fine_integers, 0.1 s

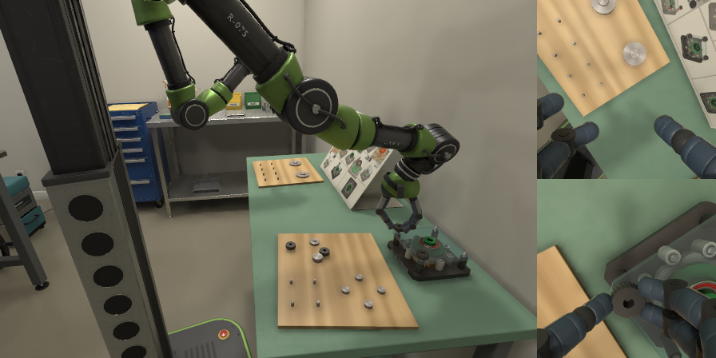R 615 -251 79, 8 -8 -99, 75 -66 11, 19, tips 0 -19 145, 12 18 146, -12 17 146. L 512 280 307, 18 3 -98, 66 -75 10, 57, tips 0 31 145, 12 -57 147, -12 -29 147. Base. Camera 74 -749 515, 30 86 -41, 94 -34 -3
61471,-25146,7875,27672,12476,536,1886,0,-1864,14489,1152,1757,14595,-1151,1707,14650,51212,28041,30700,28896,11007,2727,5732,0,3101,14546,1152,-5743,14689,-1151,-2937,14692,0,0,0

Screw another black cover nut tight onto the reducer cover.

61769,-25021,7898,30189,3441,240,411,0,-770,14167,1151,989,14325,-1151,707,14332,51226,28000,30705,28900,11010,2726,5729,0,3123,14546,1152,-5737,14695,-1152,-2988,14684,8,-12,-1
